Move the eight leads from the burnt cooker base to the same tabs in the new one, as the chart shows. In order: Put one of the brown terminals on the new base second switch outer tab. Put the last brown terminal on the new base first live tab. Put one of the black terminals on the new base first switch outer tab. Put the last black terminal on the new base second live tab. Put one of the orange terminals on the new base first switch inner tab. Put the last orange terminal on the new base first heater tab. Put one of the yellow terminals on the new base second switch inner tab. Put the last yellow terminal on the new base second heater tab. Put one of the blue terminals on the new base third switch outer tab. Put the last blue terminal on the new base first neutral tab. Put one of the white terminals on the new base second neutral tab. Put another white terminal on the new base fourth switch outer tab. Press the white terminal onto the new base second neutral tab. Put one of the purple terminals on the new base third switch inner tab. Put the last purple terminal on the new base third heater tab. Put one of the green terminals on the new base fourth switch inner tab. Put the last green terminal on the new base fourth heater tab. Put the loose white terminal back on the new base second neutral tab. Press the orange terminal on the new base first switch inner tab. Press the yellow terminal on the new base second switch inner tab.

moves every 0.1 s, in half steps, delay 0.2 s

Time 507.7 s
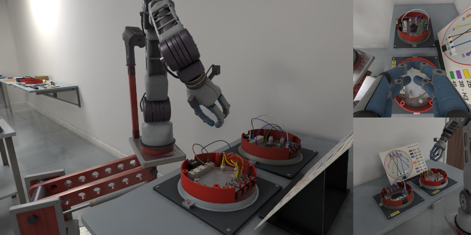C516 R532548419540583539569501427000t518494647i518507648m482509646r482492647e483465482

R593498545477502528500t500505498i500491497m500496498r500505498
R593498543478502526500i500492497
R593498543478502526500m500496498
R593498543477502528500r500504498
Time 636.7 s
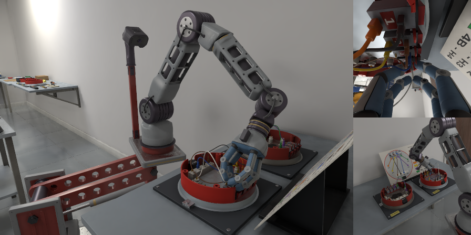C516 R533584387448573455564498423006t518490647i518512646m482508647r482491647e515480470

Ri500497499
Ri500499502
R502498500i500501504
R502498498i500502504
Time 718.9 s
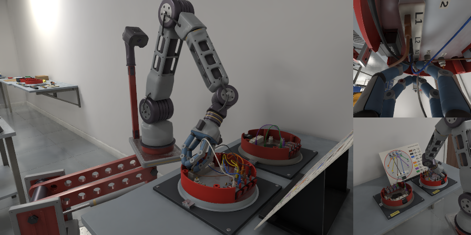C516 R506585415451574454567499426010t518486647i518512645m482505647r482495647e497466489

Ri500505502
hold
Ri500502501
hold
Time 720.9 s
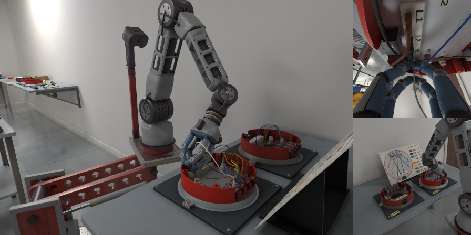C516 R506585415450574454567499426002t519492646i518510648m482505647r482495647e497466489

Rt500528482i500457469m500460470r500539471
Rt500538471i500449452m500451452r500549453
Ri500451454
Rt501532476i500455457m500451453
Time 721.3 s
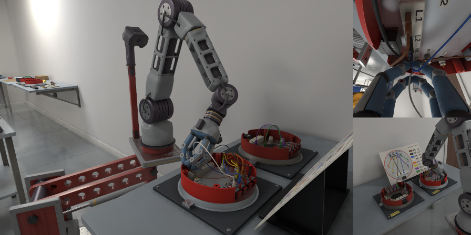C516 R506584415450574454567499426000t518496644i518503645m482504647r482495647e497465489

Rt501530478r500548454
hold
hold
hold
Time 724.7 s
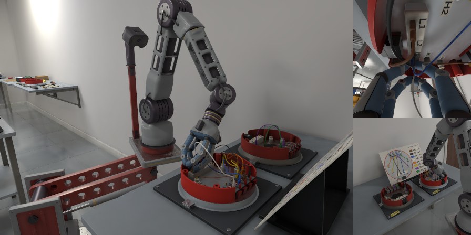C516 R507586416454576454570499429005t518490647i518510647m482504647r482495646e496465490

Rt500509497i500491498
Rt500510496i500490497
Rt500510495i500489495
Rt500510494i500488494
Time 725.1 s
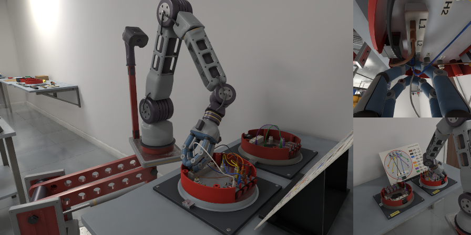C516 R507586416454576454570499429002t518491647i518509648m482504647r482495646e496465490

hold
hold
Rt500502500i500494498m500462473r500536474
Rt500507497i500487494m500489495r500511495
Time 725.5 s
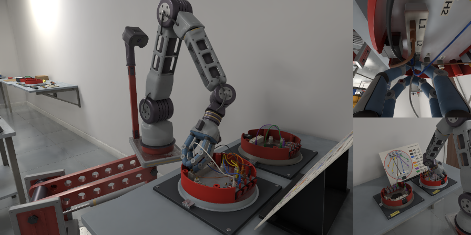C516 R507586416454576454570499429001t518492646i518509647m482504647r482495646e496465490

Rt500512495i500480491m500482491r500517491
Rt500515493i500478489m500479489r500521489
Rm500478488r500522488
Ri500478489
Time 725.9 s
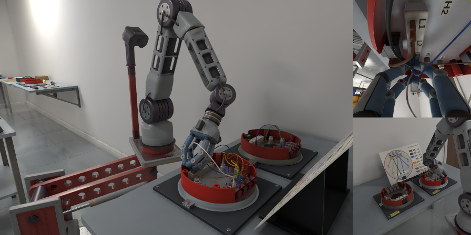C516 R507586416454576454570499429001t518491647i518507647m482505647r482494647e496465490

Rt500516492i500478488m500477487r500523487
hold
Ri500477488
Ri500477487m500476486r500524486
Rt500520489i500472484m500471482r500529483
R500494500t500528483i500462473m500461471r500538472
R502488500t500529482i500460471m500460469r500540470
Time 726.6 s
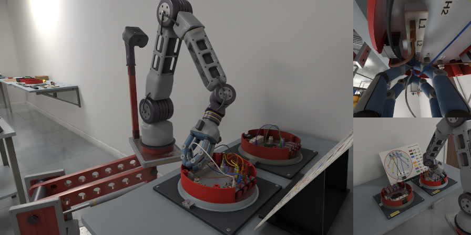C516 R507586416454576454570499429000t518491647i518507647m482505647r482495647e496465490

R503486495503502495500t500529481i500460470m500459468r500541469
R505488493505506495500t500530481i500459469m500459467r500541468
R503492495504504497500t500530480i500459468m500458466r500542467
Rr500542466
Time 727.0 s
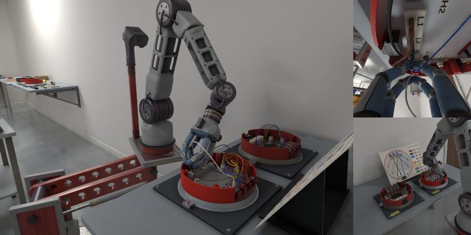C516 R508584415455578456569499428000t518492646i518507646m482504647r482495647e495464491

hold
hold
R500498498505500493500
R499496496512502486500
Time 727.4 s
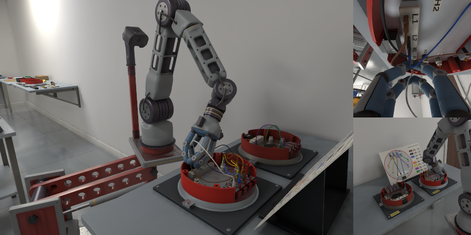C516 R508583415455578457568499427000t519492646i518507646m482504647r482495646e495464491

R497494494513502483500
R499494496514500485500
R500496498508500490500
hold
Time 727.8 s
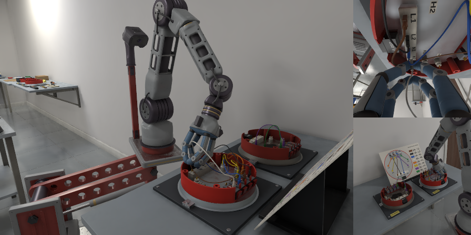C516 R508582414462585464568499426000t519492646i518507646m482504647r482495646e490463492

hold
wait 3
R498502502
hold
R500500500
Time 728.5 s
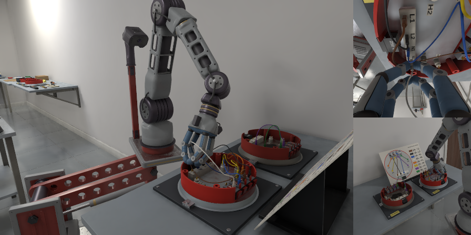C516 R508582415465587466567499426000t519492646i518507646m482504647r482495646e490463492

hold
hold
R501504496496496503500
R503506491494492503500
R499508494
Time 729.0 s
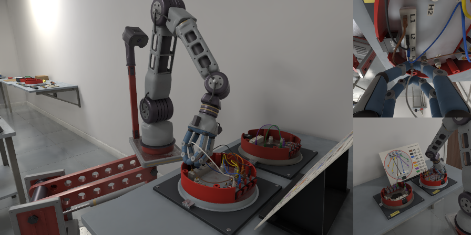C516 R508583414464587465568498427000t519492646i518507646m482504647r482495646e490463492

R492506499498496500500
R489504504
R489502506
R492502503
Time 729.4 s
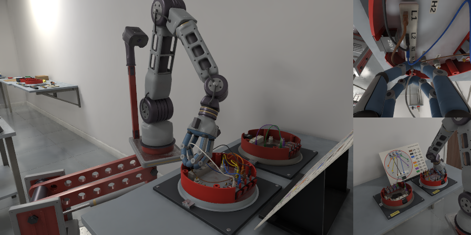C516 R507584414465586462571497430000t519492646i518507646m482504647r482495646e490463492

hold
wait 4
R500498500
hold
hold
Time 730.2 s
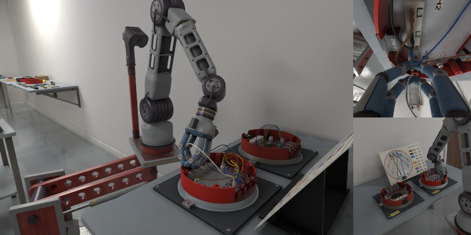C516 R506584414465586462571497429000t519492646i518507646m482504647r482495646e490463493

hold
R500504500
R500506500
R500506500
R500506500
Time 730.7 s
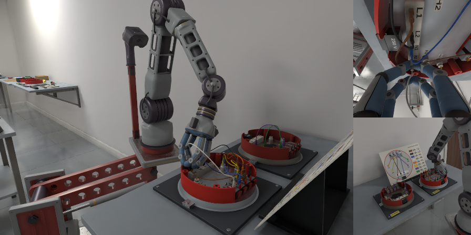C516 R506584414465586462571497429000t519492646i518507646m482504647r482495646e490463492

hold
hold
hold
hold
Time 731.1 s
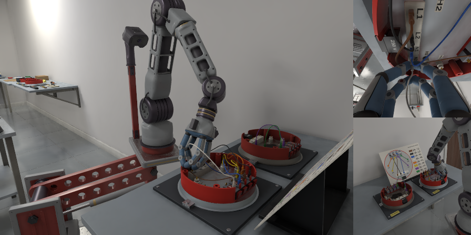C516 R506585414465586462571497429000t518492646i518507646m482504647r482495646e490463492

R502502500
hold
R500502498
R497502496
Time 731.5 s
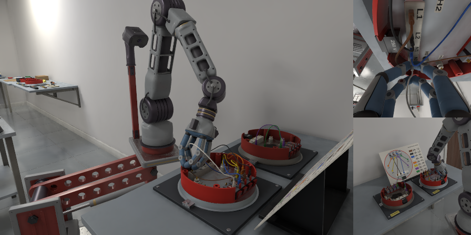C516 R506585414465586462571497429000t518492646i518507646m482504647r482495646e490463492

R498502498
R498502502
R499502504
hold
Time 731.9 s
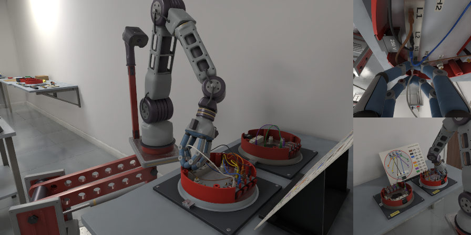C516 R506585414465586462571497430000t518492646i518507646m482504647r482495646e490463492

hold
R500502498
R500500498t500537471i500450453m500450450r500549451
R500500498t500539469i500448449m500449446r500551447
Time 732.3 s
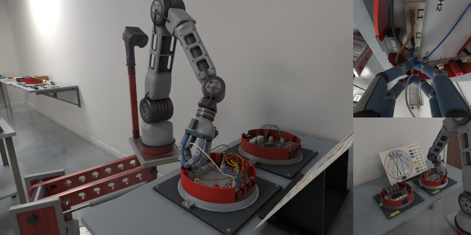C516 R506585414465586462571497429000t519492646i518507646m482504647r482495646e490463492

Rt500539468i500448448m500448445
Rr500551447
hold
Rt500538469m500457462r500543464
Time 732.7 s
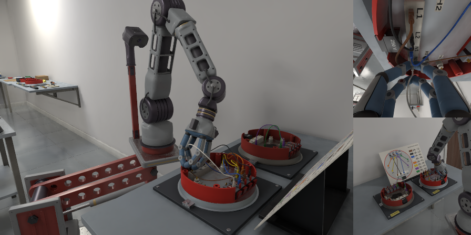C516 R506585414465586462571497429000t519493645i518508646m482504647r482496646e490463492

Rm500493496r500505497
Rm500504500r500496500
Rr500497500
hold
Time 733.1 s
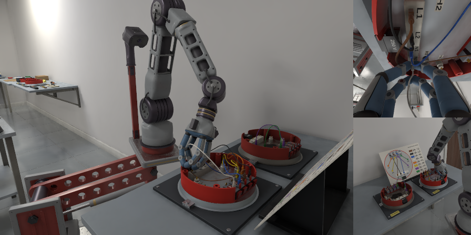C516 R506585414465586462571497429000t519493645i518508646m482505647r482494647e490463492

hold
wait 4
R498510500
R498520500
R498526502
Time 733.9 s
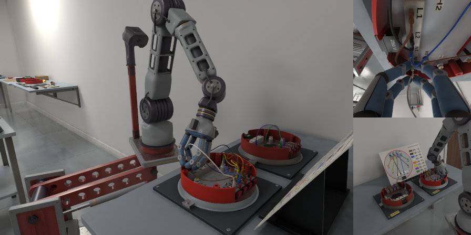C516 R506585414465586462571497429000t519493645i518508646m482508647r482492646e490463492

R498530500
hold
R498526498m500503502
Rm500504503
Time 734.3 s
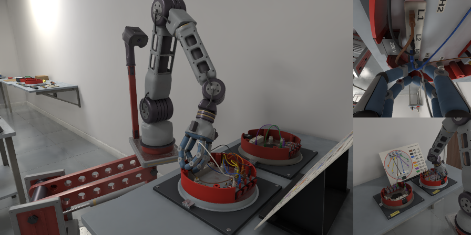C516 R506587414466586461571497430000t518499641i518512648m482507646r482492647e491463491

Rm500505503
R498524498m500507504
R498514500m500508505
R500502500
R500502500
hold
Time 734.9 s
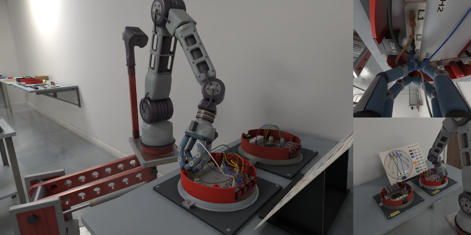C516 R506586414466586461571497430000t518500640i518512648m482507647r482492647e490463492

Rt500525479m500502498
Rt500524480m500502497
Rt500523481i500442446m500504497
Rt500523483m500502499
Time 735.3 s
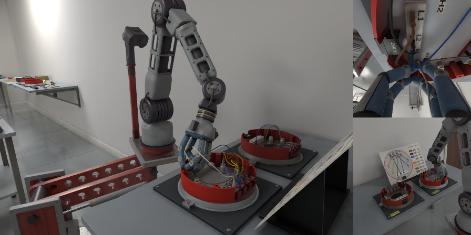C516 R506586414465585461571497430000t519506636i518513649m482507647r482492647e491464491

Rt499522484i500443447m500500501
Rt499521485
R500498502497504505500
R505494505496508511500
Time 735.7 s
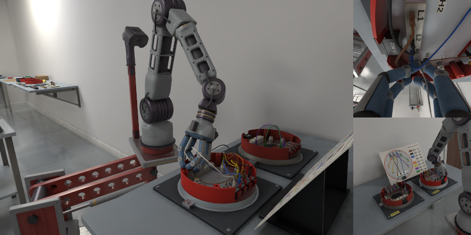C516 R506586414465586462571497430000t519506635i518513649m482510645r482492647e491463491

R510494508492508514500
R510496510490504514500
R508500509492502510500
hold
